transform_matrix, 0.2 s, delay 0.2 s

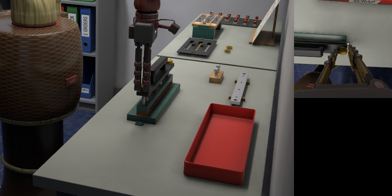R 578 -138 124, 0 -1 -100, 32 -95 1, 37. Base. Camera 1203 -1258 574, -45 82 -36, 87 49 5
matrix: 0.946 0.324 0.004 0.578 0.324 -0.946 -0.005 -0.138 0.002 0.006 -1.000 0.124; gripper: 0.037
base: 0.000 0.000 0.000

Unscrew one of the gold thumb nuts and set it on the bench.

matrix: 0.975 0.224 0.002 0.578 0.224 -0.975 -0.006 -0.138 0.000 0.006 -1.000 0.124; gripper: 0.021
